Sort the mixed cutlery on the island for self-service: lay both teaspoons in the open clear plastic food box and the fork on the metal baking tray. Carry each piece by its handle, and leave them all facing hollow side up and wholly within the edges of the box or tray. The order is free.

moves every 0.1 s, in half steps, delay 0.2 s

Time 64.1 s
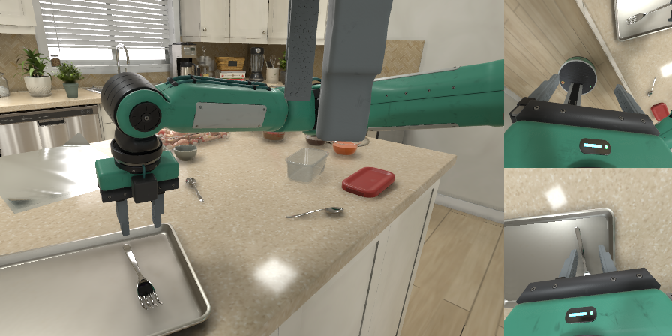C520 R458571365488597519586500551040e542527407 L512510297500600499498501600110e528470207

R518486603490504494500e539492540
R521490604491504496500e537494537
R520494603491506496500e535492532
R520496603491506496500e530490527
R520500603493506495500
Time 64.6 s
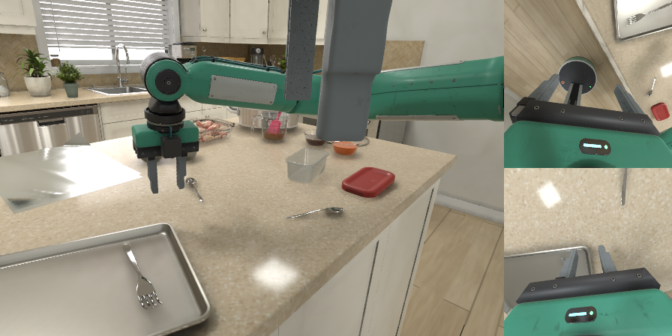C520 R462567393494599511588500548040e553523420 L512510297500600499498501600110e528470207

R520500603493504495500
R518500595492504497500
R516500582494504497500
R514498565496504497500
R510496545497502499500
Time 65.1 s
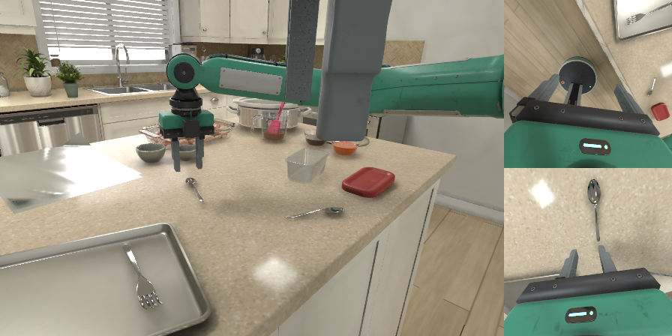C520 R467567420498600503590500543040e561521427 L512510297500600499498501600110e528470207

R507498521
R503498505
R502496499500500500500
hold
hold
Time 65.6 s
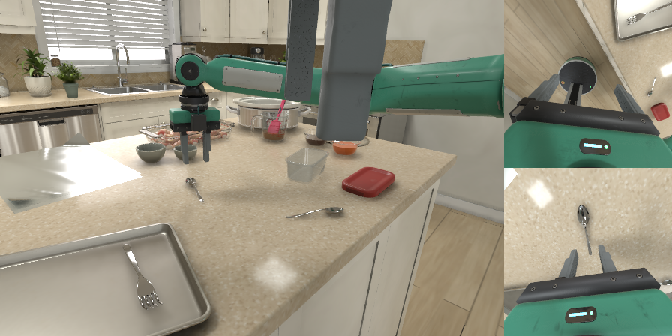C520 R469568431500600500591500542040e562521427 L512510297500600499498501600110e528470207

R502514495
R501532493
R500548491
R501556493500502500500e496514493
R503556496e496516493
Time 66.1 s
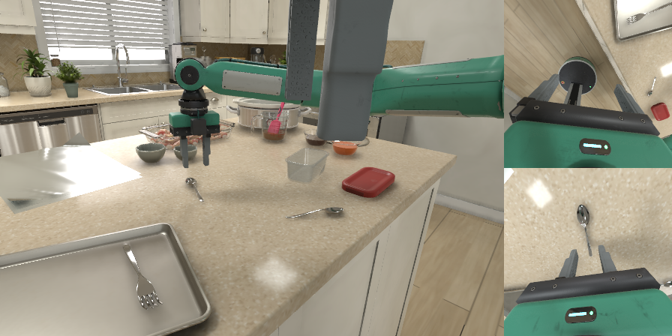C520 R468571431500600500591500542040e562522427 L512510297500600499498501600110e528470207

R503548501
R504536498
R503524496
R503512496
R502506499
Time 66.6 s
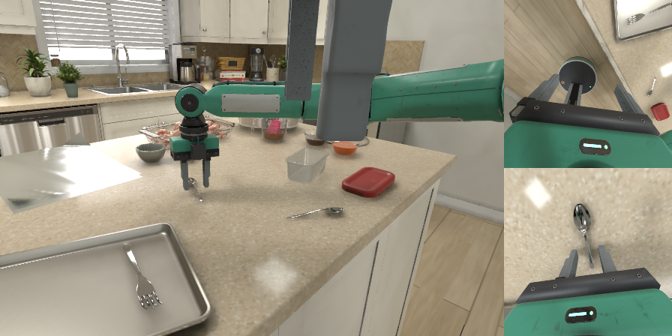C520 R468585430500600500591500541040e562526426 L512510297500600499498501600110e528470207

R502502499
hold
hold
hold
R504496498500500500460
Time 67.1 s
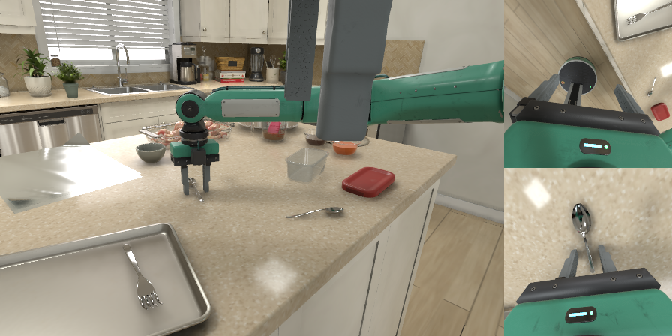C520 R468588430500600500591500541040e562527426 L512510297500600499498501600110e528470207

hold
hold
R501496497
hold
hold
hold
